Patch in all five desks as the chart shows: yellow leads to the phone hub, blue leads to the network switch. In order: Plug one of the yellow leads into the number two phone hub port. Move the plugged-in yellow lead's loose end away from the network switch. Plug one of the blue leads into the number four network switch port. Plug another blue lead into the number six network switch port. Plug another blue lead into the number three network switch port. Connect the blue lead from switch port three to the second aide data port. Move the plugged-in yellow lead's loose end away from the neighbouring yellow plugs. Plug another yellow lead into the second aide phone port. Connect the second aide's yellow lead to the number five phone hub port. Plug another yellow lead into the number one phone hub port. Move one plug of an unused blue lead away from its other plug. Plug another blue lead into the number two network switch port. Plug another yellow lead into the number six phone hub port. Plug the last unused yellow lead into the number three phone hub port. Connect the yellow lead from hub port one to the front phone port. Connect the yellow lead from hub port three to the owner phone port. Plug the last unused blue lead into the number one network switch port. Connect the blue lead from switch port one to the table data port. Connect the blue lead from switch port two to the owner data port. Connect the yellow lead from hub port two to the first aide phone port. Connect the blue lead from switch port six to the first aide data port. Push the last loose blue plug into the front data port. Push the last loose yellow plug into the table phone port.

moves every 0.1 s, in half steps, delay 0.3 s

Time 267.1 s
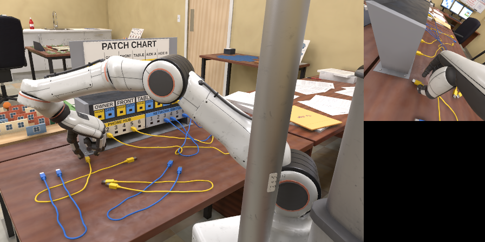C520 R421614474491598518589500546017t522539676i522593678m509562605r486558593l470555584e495533410

R502506499
R502506499
R502508499i499500500
R502508499
R502508500
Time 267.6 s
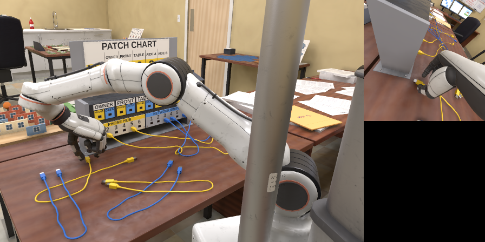C520 R421617475491598518589500545016t522540676i522592678m509562605r486557594l470555585e495534410

R502506500
R502506499
R502498499
hold
Rt499500500
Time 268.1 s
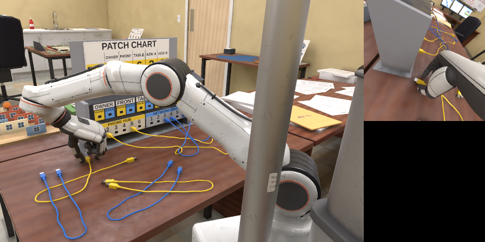C520 R421619475491598518589500545016t522540676i521593678m509562605r486557594l470555585e494534411

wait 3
R502502499t500504500i501494500
R502504499
Rt500504500i501493500
Rt500505500i501494500
Ri500494500
Rt499505500i500494500
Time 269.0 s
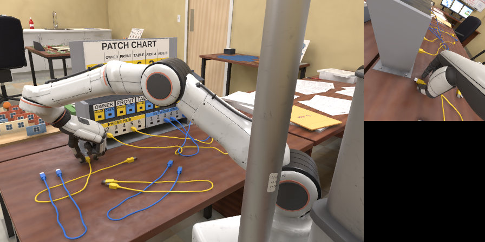C520 R421619475490598518589500546011t522542677i522586678m509562606r486557594l470555585e494534410

R504506501500504498500t499507500i500494500
R504508501500506498500i501494500
R506512501t500508499i501493499
R506514501500502498500t501506498i501496498
R506516501t501512497i501492497m500500497r500500497l500500498
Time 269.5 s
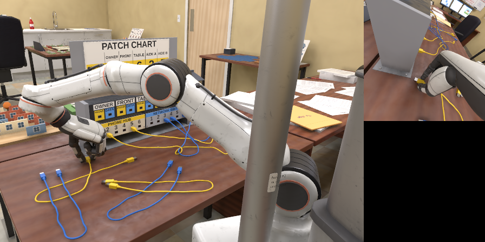C520 R420618475491598518590501543004t521545678i523579679m509562606r486557594l470555585e494535411

Rt502517495i502488495m500499495r500500496l501500496
Rt502518495i502486495r500500496l501501496
Rm500500495r500500496l501501496
R506512501t502522493i503483494m500500495r500500496l501501496
R508504502t504534488i505472488r500500496
